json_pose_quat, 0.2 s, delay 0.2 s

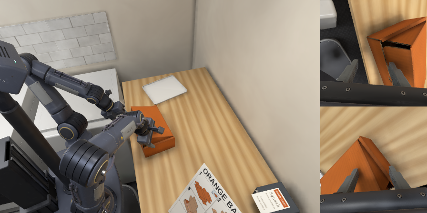R 388 -23 119, 36 13 -92, -57 -75 -33, 67. L 303 173 90, 42 -15 -89, 78 -44 44, 67. Base. Camera 209 -587 933, 26 65 -72, 90 -43 -6
{"right": {"position": [0.388, -0.023, 0.119], "rotation": [0.127, -0.922, 0.332, -0.151], "gripper": 0.067}, "left": {"position": [0.303, 0.173, 0.090], "rotation": [0.179, 0.835, 0.500, 0.144], "gripper": 0.067}, "base": [0.000, 0.000, 0.000]}

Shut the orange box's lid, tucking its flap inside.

{"right": {"position": [0.383, -0.022, 0.113], "rotation": [0.078, -0.924, 0.358, -0.113]}, "left": {"position": [0.299, 0.210, 0.163], "rotation": [0.180, 0.833, 0.502, 0.147], "gripper": 0.035}}
